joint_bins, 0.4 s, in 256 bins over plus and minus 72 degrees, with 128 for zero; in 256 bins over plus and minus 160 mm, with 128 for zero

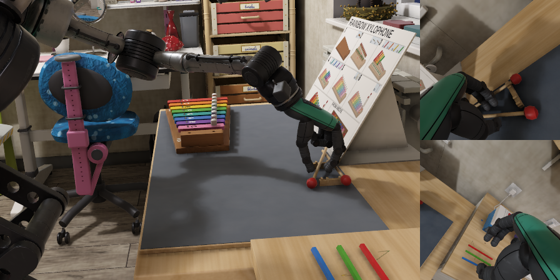R joints 90 58 -36 114 71 -107 40, 505 -261 378, 0 0 -100, 100 0 0, 36, tips 15 21 124, 24 73 125, 6 72 125, -10 40 66, -21 39 60. L joints 73 19 -67 74 30 -68 53, 670 53 33, 0 0 -100, -100 -1 0, 18, tips 15 -30 125, 23 -63 125, 6 -65 126, -10 -41 65, -22 -39 59. Torso joints 165. Camera 434 -939 403, 3 96 -29, 100 -4 -5

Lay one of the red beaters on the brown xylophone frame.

128 128 128 128 128 128 128 96 128 128 128 128 128 128 128 128 128 128 128 128 128 128 128 133 130 129 133 133 122 127 49 128 128 128 128 128 128 128 129 127 128 128 128 128 128 128 128
